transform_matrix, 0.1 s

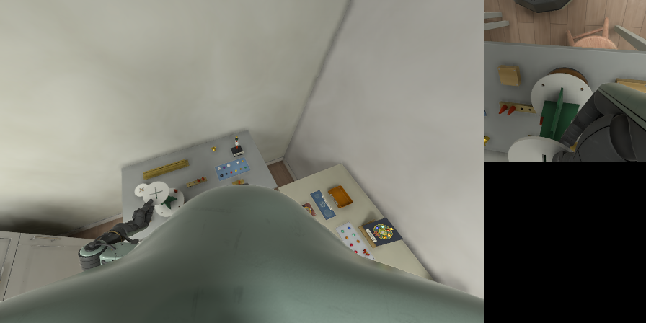R 301 427 1032, 97 -21 -11, -9 12 -99, 0, tips 20 47 148, 22 65 149, 8 54 75, -13 51 67. Base. Camera 96 0 1788, 49 0 -87, -1 -100 0
matrix: -0.221 -0.089 0.971 0.301 -0.971 0.117 -0.210 0.427 -0.095 -0.989 -0.112 1.032; gripper: 0.000; thumb: 0.020 0.047 0.148; index: 0.022 0.065 0.149; middle: 0.008 0.054 0.075; ring: -0.013 0.051 0.067
base: 0.000 0.000 0.000

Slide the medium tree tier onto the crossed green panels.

matrix: -0.217 -0.053 0.975 0.303 -0.972 0.100 -0.211 0.425 -0.087 -0.994 -0.073 1.024; thumb: 0.031 0.070 0.138; index: 0.025 0.047 0.142; middle: 0.008 0.054 0.076
